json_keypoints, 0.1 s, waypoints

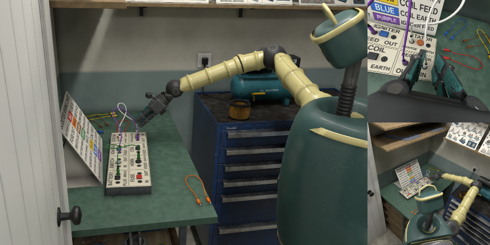R 937 -299 114, 61 36 -71, 50 -87 -1, 26. Base. Camera 31 1132 813, 39 -84 -38, -90 -44 4
{"arm": {"points": [864.2, -342.3, 199.4, 925.8, -279.5, 114.7, 948.7, -319.2, 114.3]}, "base": [0.0, 0.0, 0.000]}

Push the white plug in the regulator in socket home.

{"arm": {"points": [866.7, -340.3, 193.3, 928.3, -277.5, 108.6, 951.3, -317.1, 108.2]}}
